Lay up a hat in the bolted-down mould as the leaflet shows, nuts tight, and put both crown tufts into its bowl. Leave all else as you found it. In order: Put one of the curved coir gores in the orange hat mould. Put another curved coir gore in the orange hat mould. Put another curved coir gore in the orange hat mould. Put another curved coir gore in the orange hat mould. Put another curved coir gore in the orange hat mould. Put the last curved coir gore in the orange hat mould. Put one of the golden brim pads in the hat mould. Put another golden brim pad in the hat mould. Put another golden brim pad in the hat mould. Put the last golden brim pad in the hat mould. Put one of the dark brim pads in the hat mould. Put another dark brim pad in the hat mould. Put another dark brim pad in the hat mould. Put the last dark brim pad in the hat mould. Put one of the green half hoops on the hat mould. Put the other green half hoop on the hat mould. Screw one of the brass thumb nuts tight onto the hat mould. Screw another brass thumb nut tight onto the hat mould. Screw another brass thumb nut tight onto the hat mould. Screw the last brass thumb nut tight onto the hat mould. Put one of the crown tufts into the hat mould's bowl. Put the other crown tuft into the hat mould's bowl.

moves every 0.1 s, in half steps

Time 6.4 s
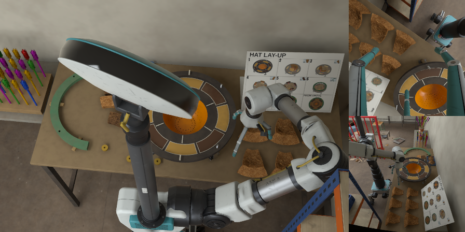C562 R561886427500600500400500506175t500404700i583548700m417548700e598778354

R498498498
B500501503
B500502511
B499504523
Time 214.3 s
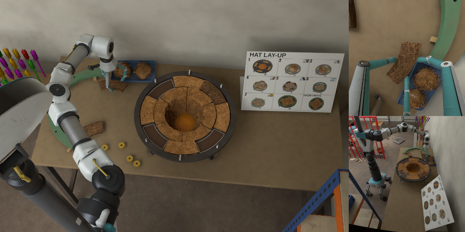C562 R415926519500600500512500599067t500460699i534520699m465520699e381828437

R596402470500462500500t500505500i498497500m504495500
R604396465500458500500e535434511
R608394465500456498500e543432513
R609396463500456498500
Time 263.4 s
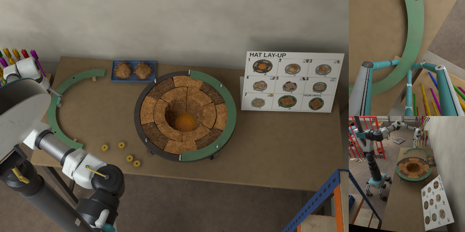C562 R340935496506600499401506515029t500471698i509514695m491514695e356833412

Rt500535489i486472491m514473491
Ri487472491m513472491
Ri488472491m512472491
Ri489472491m511472491
Ri490471491m510472491
R502484496i491471492m509472492
R504466496t500537488i492471492m508472492
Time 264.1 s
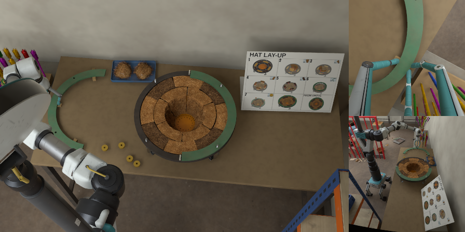C562 R340935496506600499401506515029t500469699i510512696m490512696e356832412

R515448493i493471492m507472493
R539442487i494472492m506473493
R573442480t500539487i496471492m505473493
R606446473500498500500
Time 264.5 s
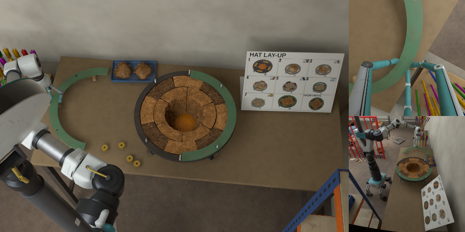C562 R345927494505600499401505515029t500467699i510510696m489510696e354825409

R630446467e505430488
R644446464500498498500i496473493m505473493
R649448462
R651448462500498496500e522438504
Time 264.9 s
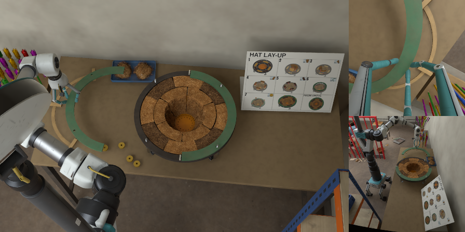C562 R368918489504600500401504514028t500467699i510510696m489510696e355811405

R650448464e529440512
R649448462e536440517
R651448462500498498500
R649448462498496498500
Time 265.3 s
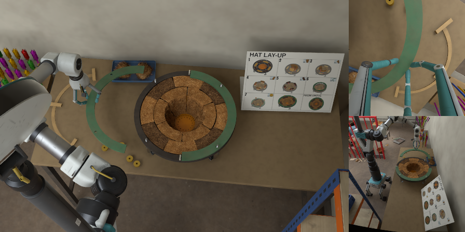C562 R394910484505600500401505513028t500467699i510510696m489510696e361799406

R651448462e548450528
R649448462e555450532
R649450462500498496500e559452533
R651452462
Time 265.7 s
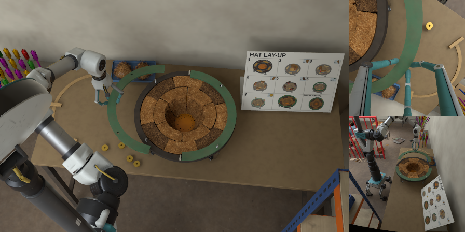C562 R419902478505600500401505512029t500467699i510510696m489510696e370789411

R644464464
R630482467500498498500
R598504474t500541486m504474494
R557524483
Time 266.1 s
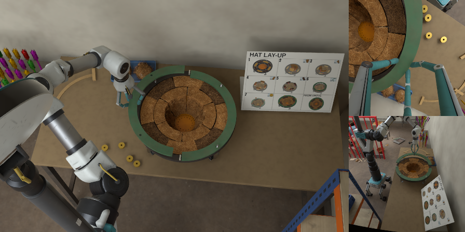C562 R442898473506600500401506510029t500467699i510510696m489510696e380783417

R523528492
R506518496
R500506496
R500498496500500498500
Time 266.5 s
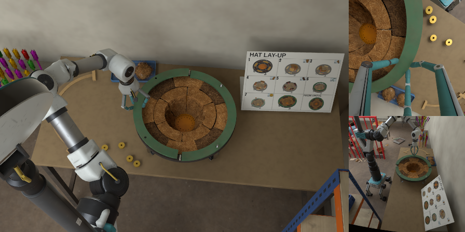C562 R445902473506600500401506510029t500467699i510510696m489510696e382785420

Ri497473494
hold
hold
hold
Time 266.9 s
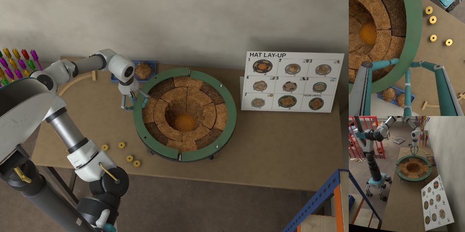C562 R445902473507600499401507510029t500467699i510510696m489510696e381785419

hold
R500498498
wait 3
R500496496502498496500
R500496496502496494500
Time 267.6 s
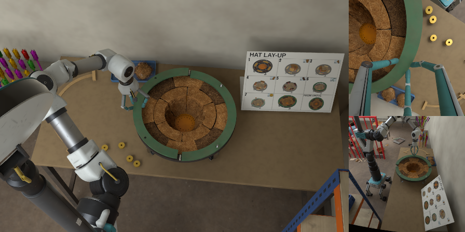C562 R445902473507600500401507510029t500467699i510510696m489510696e381785419

R500502496502496494500
R500508496
R502514498e505512514
R502518498500500498500
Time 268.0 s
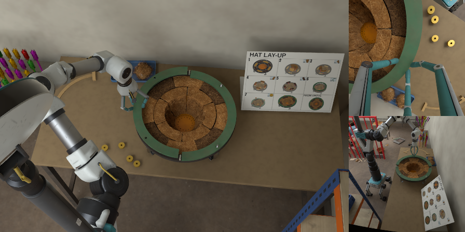C562 R444904473510600500401509508029t500467699i510510696m489510696e379786419

R502518498t500542485i497474494
R502518496
R502516496
R502516496
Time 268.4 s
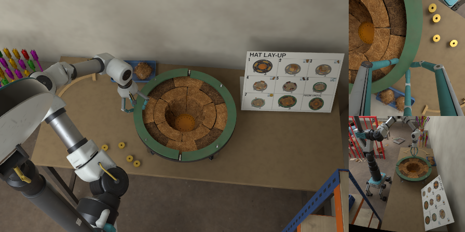C562 R445908473510599500401510508029t500467699i510510696m489510696e380788420

R500510498
R500504498
hold
hold
Rt500532490i494485496m507486496
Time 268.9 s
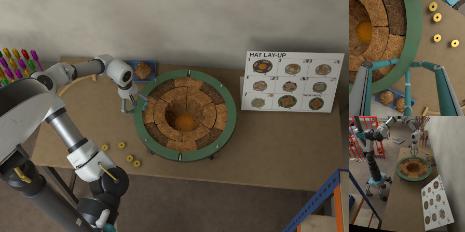C562 R444909473510599500401510508029t500467699i510510696m489510696e380789421

Rt500511498i499494499m501493499
Rt500499500i501500500m499500500
Rt500498500
Rt500499500i502500500m498500500
Rt500499500i503500500m497500500
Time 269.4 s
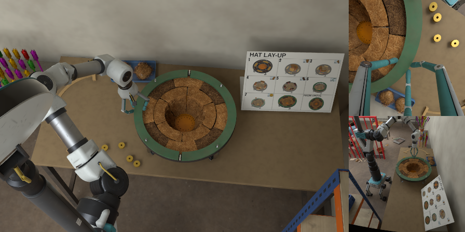C562 R444909473510599500401510508033t500464700i511512696m488512697e380789421

Rt500496500i509503501m491503501
Rt500489500i522509502m479509502
Rt500491500i519508502m482508502
Rt500497500
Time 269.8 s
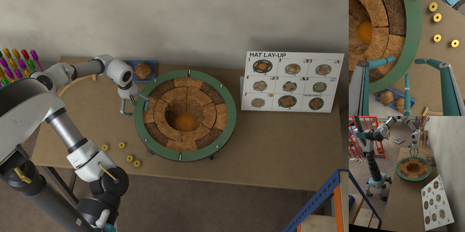C562 R445909473510599500401510508065t500454700i530519698m470519699e380789421

Rt500503500i504501501m496501501
Rt500505500
Rt500505500
hold
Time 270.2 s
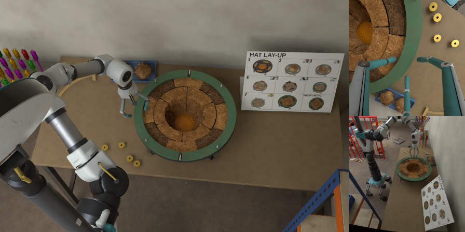C562 R444909473510599500401510508067t500459700i534520699m466520700e380789421

hold
hold
R500476496
R495458490500500502500t500503500i498498500m502498500
R476456472t500509500i493496500m507495500
